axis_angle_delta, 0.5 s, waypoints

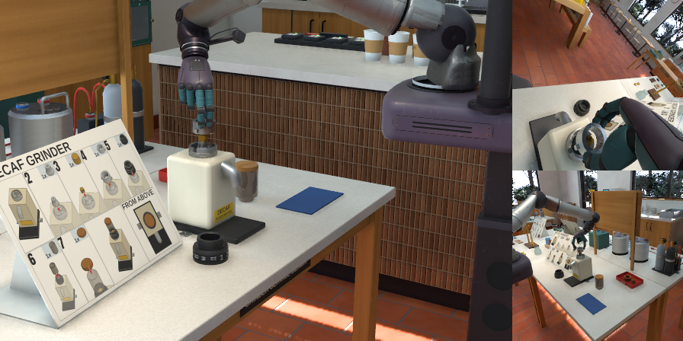R 566 70 251, -1 -1 -100, -49 87 -1, 45, tips 15 16 124, 24 75 125, 6 76 125, -10 42 56, -22 42 51. Base. Camera -216 1616 675, 37 -88 -30, -92 -39 1

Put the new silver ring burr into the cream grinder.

position: 0.3 0.4 -2.1; rotation: 0.16 -0.22 0.96 1.9; gripper: 3.0; thumb: 0.1 1.4 -0.2; index: -0.1 -0.6 -0.1; middle: 0.0 -0.8 -0.2; ring: 0.0 -0.1 0.1; little: 0.1 0.0 0.0
base: 0.0 0.0 0.0
